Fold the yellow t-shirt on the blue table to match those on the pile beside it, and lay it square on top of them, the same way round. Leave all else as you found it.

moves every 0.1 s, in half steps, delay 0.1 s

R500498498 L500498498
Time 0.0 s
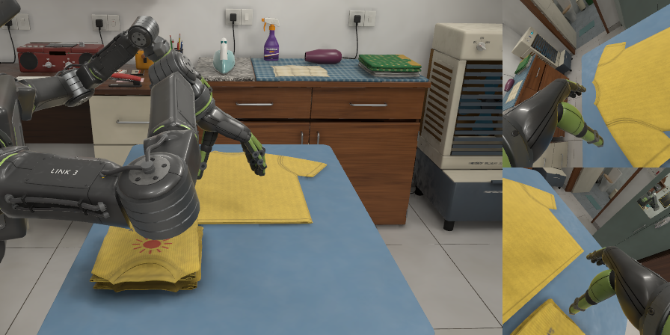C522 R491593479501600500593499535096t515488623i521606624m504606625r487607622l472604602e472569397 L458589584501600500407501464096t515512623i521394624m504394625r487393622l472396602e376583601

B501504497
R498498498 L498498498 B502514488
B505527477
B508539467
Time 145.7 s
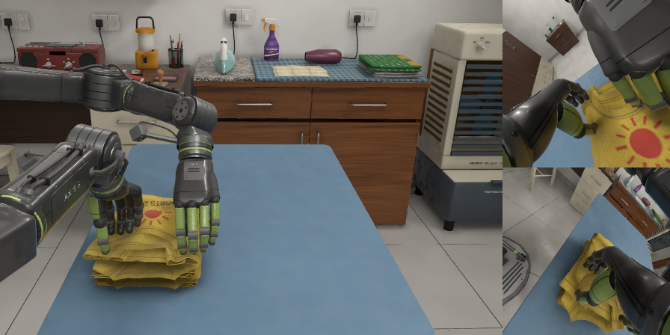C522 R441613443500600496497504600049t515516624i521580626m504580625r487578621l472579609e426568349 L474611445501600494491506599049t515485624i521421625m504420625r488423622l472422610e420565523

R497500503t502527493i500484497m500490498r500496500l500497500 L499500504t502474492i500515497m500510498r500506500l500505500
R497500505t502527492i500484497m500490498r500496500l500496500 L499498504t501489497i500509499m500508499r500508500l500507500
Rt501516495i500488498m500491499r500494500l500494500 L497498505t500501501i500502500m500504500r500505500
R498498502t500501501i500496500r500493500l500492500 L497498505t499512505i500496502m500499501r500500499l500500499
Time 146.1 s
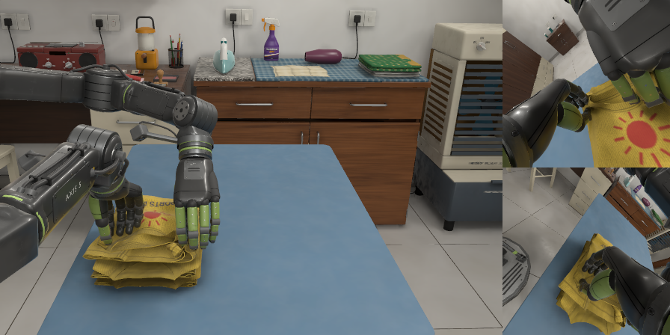C522 R441613444500600496497504600012t517541619i521565623m504571624r487573621l472575609e426568349 L474611447501600494491506599005t517455617i521438622m504431623r488429622l472427610e420565524

R499498504t499494504i500500501m500497501l500495500 Lt498518506i500492503m500497502r500498500l500498500
Rt499488504i500505501m500501501r500499500l500499500 L499498504t498518505i500492502r500497500l500497500
R498498502t498484505i500507502m500502502r500502500l500502500 L497498505t499511503i500497501m500501501r500501500l500501500
R499498504t499485504i500507502m500503502r500503500l500503500 L497498505t500507501
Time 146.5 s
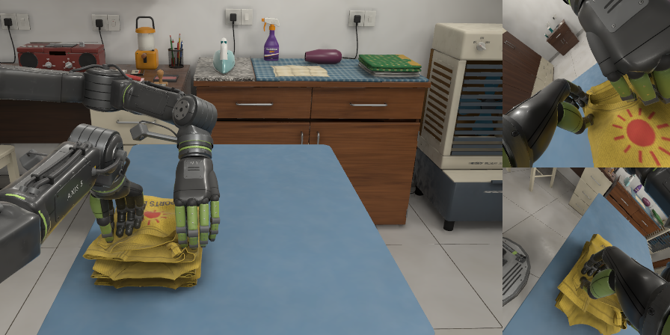C522 R441613445500600495497505600009t516540621i521562624m504566624r487566621l472568609e426568350 L474611447501600494491506599025t515471623i521431625m504430625r488429622l472427609e419565525

R497498505t499492502i500503501m500500501r500499500l500500499 L497500505t500497500i500502500m500501500r500506500l500506500
R497498505i500501501r500499500l500499500 L497500505t501488498i500505499m500502499
R497500505t500505499i500499500r500494500l500494500 L497500505t502479494i500510497m500504498r500504500
R499500504t501514497i500495499m500498499 L499498504t503471489i500515495m501508497r500503500l500502500
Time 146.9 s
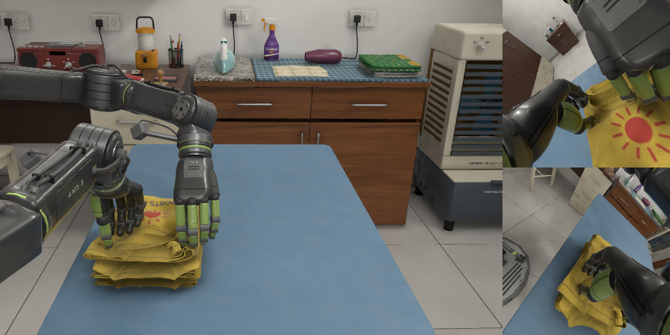C522 R441613446500600495497505600025t515527624i521567625m504567625r487567621l472570609e427568351 L474611449501600494491506599023t515471624i521433625m504431625r488434622l472432609e419565525

R498500502t502523493i500490497m500495498 L499498504t503477490i500513496m501507498l500502500
R498498502t503528488i500486495m500493497l500498500 Lm500506499r500502500l500503500
R497498503t503521491i500488496m500493498r500498500l500498500 L497498503t502486493i499511497m500505499r500503500l501503500
R497498505t502512495r500498500l500498500 L497498505t502486493l501503500
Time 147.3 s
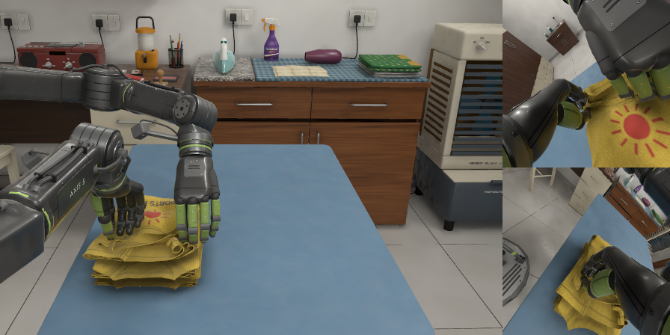C522 R441613446500600496497504600000t517548618i521558623m504562623r487562621l472564609e427568352 L474611449501600494491506599000t517453619i521440623m504438623r488437622l472435609e419566526

Rt502510496i499490497m500497500r500497500l500497500 L497498507t502485493i499513496m500504499r500503500l500503500
R499498504t499486507i500502502m500501503r500496500l500495500 Lt502484492m500505499
Rt499488507i500501502m500500503r500496500l500495500 L498500502i500514495r500502500l500502500
Rt499491505i500499501m500499502r500495500l500495500 Lt502483492i500515495m500505499r500502500
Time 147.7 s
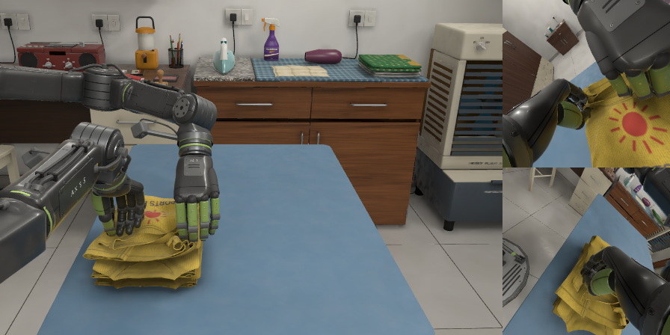C522 R441613447500600495498505600000t516550619i521559624m504557623r487559621l472561609e427568352 L474611450501600494491506599000t516453619i520439624m504440623r488440622l472439609e418566527

Rt499500502i500497501m500496501r500495500l500495500 L498498500l500501500
Ri500496500m500496500r500495500l500495500 L498498500l500501500
Rt500504500i500496500m500495500r500495500l500495500 Lt502482491i499516494m500506498r500502500l500502500
Rt500505500i500495500m500495500r500495500l500495500
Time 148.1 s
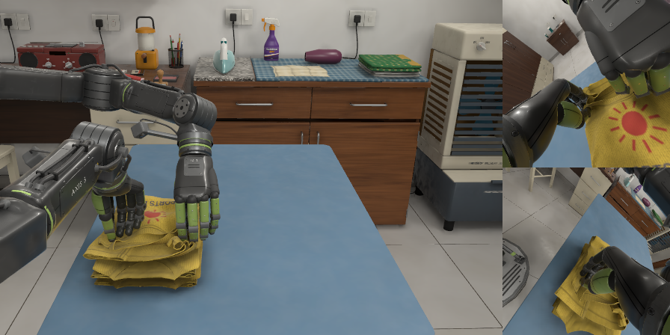C522 R441613448500600496497504600000t515542625i521556625m504555625r487553622l472554609e427568353 L474611451501600494491506599000t516453620i521439625m504440624r488442622l472440609e418566527

Ri500495500m500495500r500495500l500496500 Li499517494
R498498498t500497501i500504500m500508500r500510500l500505500 Lm501506498l500501500
R498496498t501490499i500510500m500511500l500513500
R498492498502500500500t500495499i500504499m500507499r500506500l499506500 Lt502482491m501507498r500501500
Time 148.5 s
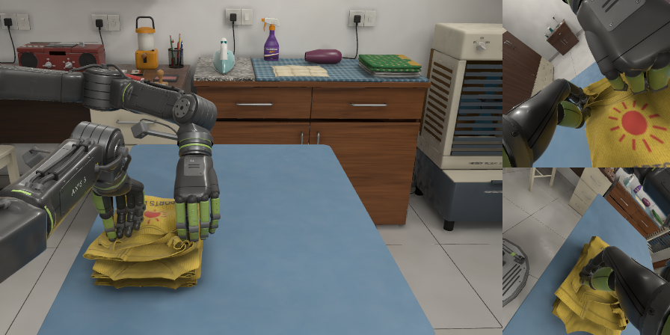C522 R441613448500600496497504600000t514543625i521554626m504552626r487550622l472551609e427568353 L474612451501600494491506599000t516452620i522440625m504441624r488444622l472442609e418566527

R498488498t500489499i499511498m501512499r500508500l499510500 Li498517494
R498488498504500499500t500493500i500506499m500506500r500505500l500506500 Lm500507497l500501500
R498488498t500490500i500508500m500507500r500509500l500508500 Lt503481490i498518493r500501500
R498490498504500501500t500492500i500505501m500504501r500508500l501508500 Lt503480490m500507497l500501500
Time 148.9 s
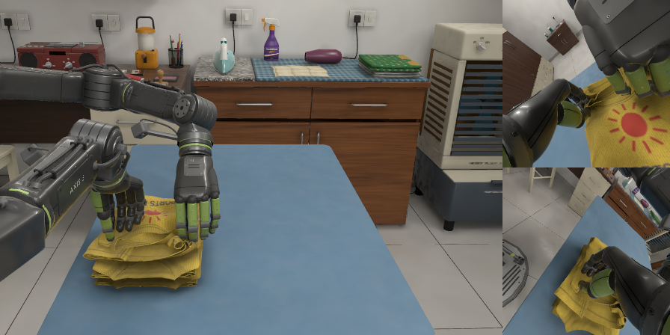C522 R441611447500600497497503600018t515532624i521565624m504566625r487562622l472563610e427568352 L474611451501600494491506599000t516453620i522440625m504441625r488445622l472443609e418566527

R498490498t500493500i500504501m500504500r500507500l501508500
R498494498502500500500t500493500i500505500m500505500r500506500l501508500
R498498498502500500500i500504500m500504500r500505500
Li499519493m500508497r500501500l500501500
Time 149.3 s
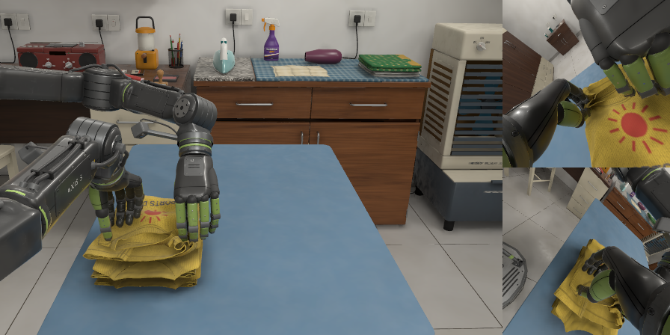C522 R441610447500600499497501600032t515524625i521571625m504570625r487571622l473573610e427568351 L474611451501600494491506599000t516452621i521439625m504441625r488445622l472443609e418566527

hold
Rt500497500i500502500m500503500r500502500l500503500
Ri500502500 Lt503480489
R498500500m500502500
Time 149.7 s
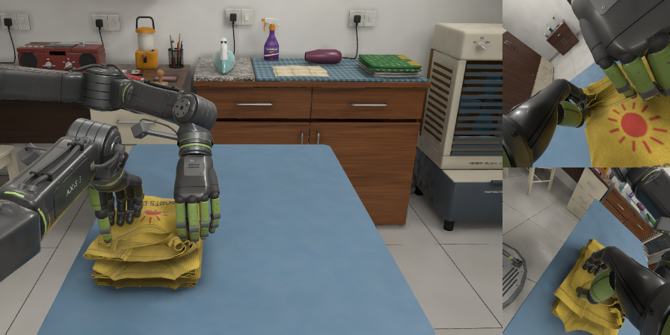C522 R441610447500600500497500600040t515520625i521574625m504574625r487575622l473577610e426568350 L474611451501600494491506599000t516452621i522440626m503442625r488446622l472444609e418566527

R496502499
R496502499
R498502498
R498502500 Lt503479489
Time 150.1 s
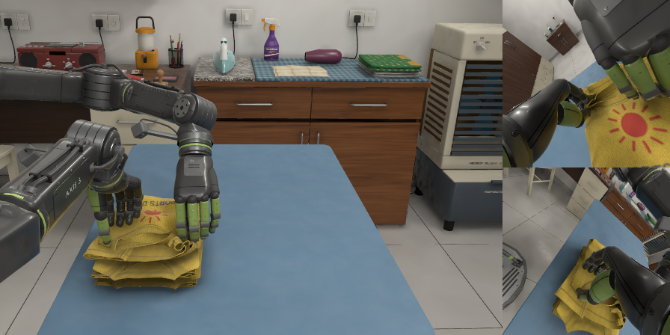C522 R440610447500600500497500600042t515518624i521575625m504576625r487576622l473578610e426569350 L474611451501600494491506599000t516452621i522440626m503442625r488446622l472444609e418566527

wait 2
Li498519492r500501500l500501500
Lm501508496
R498502500
R497506505 Li499520492
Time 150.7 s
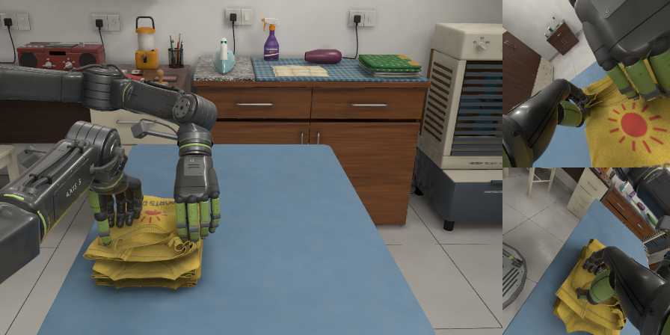C522 R440611447500600500497500600042t515518624i521575625m504576625r487576622l473578610e426569350 L474611451501600494491506599000t515452621i521440626m503442625r488447622l472445609e418566527

R497510507
R499510504
R500508500
hold
